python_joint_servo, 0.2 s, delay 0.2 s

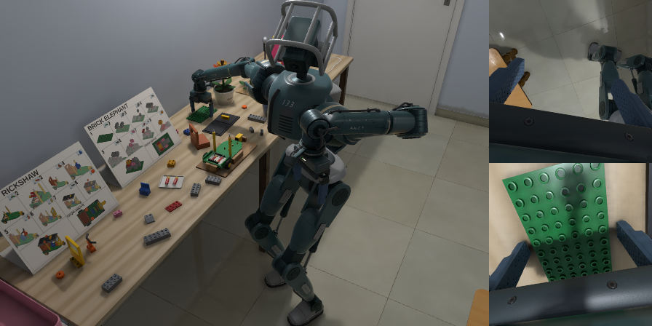R joints 126 112 -140 55 -92 70 -82, 138 -754 16, -1 0 -100, -53 85 0, 110. L joints 26 123 -8 111 125 -98 13, 288 440 400, 0 0 -100, 0 -100 0, 110. Torso joints 404. Base. Camera 888 1228 1194, -37 -72 -59, -89 46 -2
right.servo_j([2.204, 1.951, -2.435, 0.962, -1.614, 1.229, -1.435])
right.gripper.move(0.110)
left.servo_j([0.450, 2.140, -0.138, 1.930, 2.183, -1.706, 0.231])
left.gripper.move(0.110)
torso.move(0.404)
base.move(0.000, 0.000, 0.000)

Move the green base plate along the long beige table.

right.servo_j([2.229, 1.945, -2.477, 0.944, -1.602, 1.213, -1.443])
left.servo_j([0.448, 2.140, -0.135, 1.930, 2.183, -1.706, 0.233])
